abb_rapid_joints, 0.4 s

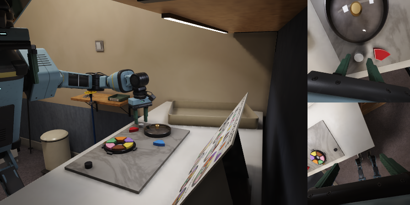R joints 154 5 -89 76 -59 101 -106, 464 27 1119, 0 0 -100, 0 -100 0, 110. L joints -9 71 48 103 77 -98 -19, 340 610 827, 1 0 -100, -30 -95 0, 44. Torso joints 342. Base. Camera 1040 -140 1200, -61 75 -26, 78 63 -1
T_ROB_R: MoveAbsJ [154.4,5.3,-89.5,76.0,-58.8,100.8,-106.1], vmax, fine, tool0;
T_ROB_R: g_MoveTo 110.0;
T_ROB_L: MoveAbsJ [-9.3,71.3,48.3,103.0,77.3,-98.3,-18.5], vmax, fine, tool0;
T_ROB_L: g_MoveTo 43.8;
Set_torso [341.6];
Set_base [0.0,0.0,0.0];

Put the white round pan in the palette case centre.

T_ROB_L: MoveAbsJ [-9.4,71.3,46.3,102.6,76.8,-96.2,-18.5], vmax, fine, tool0;
Set_base [-0.3,0.1,0.0];
